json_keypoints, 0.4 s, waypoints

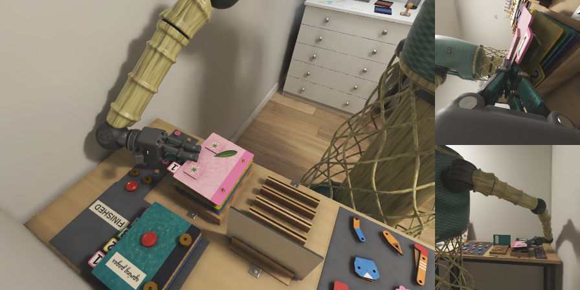R 706 -183 895, -81 58 -10, 6 -9 -99, 2. Base. Camera 834 220 1375, -31 -62 -72, -91 42 3
{"arm": {"points": [802.9, -252.9, 907.3, 705.3, -182.3, 906.0, 706.5, -184.3, 884.4]}, "base": [0.0, 0.0, 0.000]}

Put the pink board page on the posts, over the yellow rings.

{"arm": {"points": [802.4, -252.6, 897.3, 704.9, -181.9, 895.5, 706.1, -183.8, 875.1]}, "base": [0.3, 0.0, 0.000]}
